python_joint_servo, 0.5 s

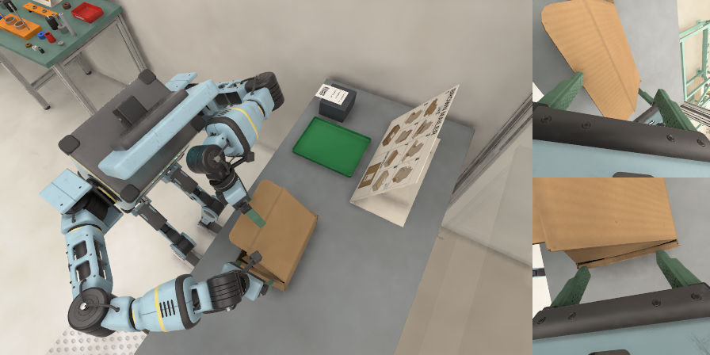R joints 133 34 -91 81 116 -76 -49, 593 -114 919, -3 46 -89, 100 8 1, 100. L joints 150 12 -83 95 86 -100 143, 526 6 1068, 52 6 -85, 76 -49 42, 108. Torso joints 298. Base. Camera 814 -254 1864, -34 39 -86, 82 56 -7
right.servo_j([2.313, 0.597, -1.589, 1.420, 2.033, -1.328, -0.859])
right.gripper.move(0.100)
left.servo_j([2.626, 0.209, -1.450, 1.662, 1.493, -1.743, 2.500])
left.gripper.move(0.108)
torso.move(0.298)
base.move(0.000, 0.000, 0.000)

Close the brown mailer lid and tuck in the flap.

right.servo_j([2.282, 0.567, -1.617, 1.396, 2.018, -1.310, -0.901])
left.servo_j([2.614, 0.212, -1.459, 1.669, 1.479, -1.732, 2.503])
torso.move(0.302)
